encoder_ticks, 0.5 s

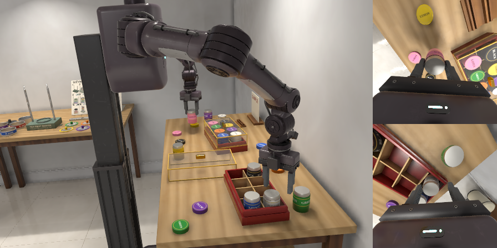R joints 83 48 -118 90 -56 -5 85, 463 -275 101, 1 0 -100, 74 -67 1, 67. L joints 72 105 -112 111 -51 -9 -25, 234 493 127, 0 0 -100, 89 -46 0, 51. Torso joints 878. Base. Camera 182 -1076 613, 1 94 -33, 100 -4 -7
2993,2589,703,3072,1406,1989,3011,67,2865,3242,775,3316,1469,1942,1762,51,878,0,0,2048

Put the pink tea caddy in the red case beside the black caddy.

2987,2440,706,2839,1396,2099,2962,72,2909,3140,830,3519,1324,1843,2028,41,878,0,0,2048
